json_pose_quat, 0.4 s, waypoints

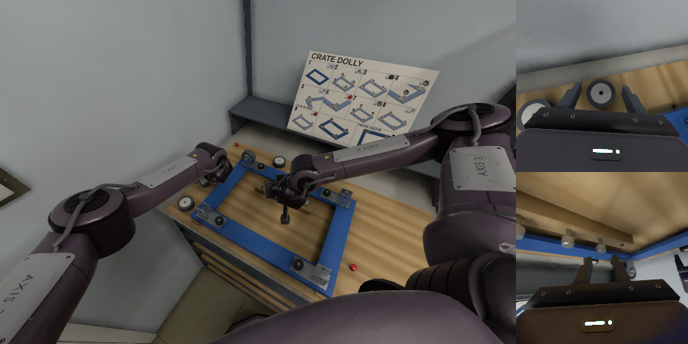R 521 -243 89, 69 -16 -71, 23 97 0, 36. L 692 2 57, 65 28 -70, 39 -92 0, 76. Base. Camera 131 -29 642, 63 -23 -74, -34 -94 0
{"right": {"position": [0.521, -0.243, 0.089], "rotation": [0.380, 0.105, 0.918, -0.043], "gripper": 0.036}, "left": {"position": [0.692, 0.002, 0.057], "rotation": [0.077, -0.905, -0.184, -0.377], "gripper": 0.076}, "base": [0.000, 0.000, 0.000]}

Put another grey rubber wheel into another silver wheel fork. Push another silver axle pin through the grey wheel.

{"right": {"position": [0.521, -0.244, 0.072], "rotation": [0.381, 0.105, 0.918, -0.043]}, "left": {"position": [0.693, 0.003, 0.034], "rotation": [0.076, -0.904, -0.184, -0.378]}}
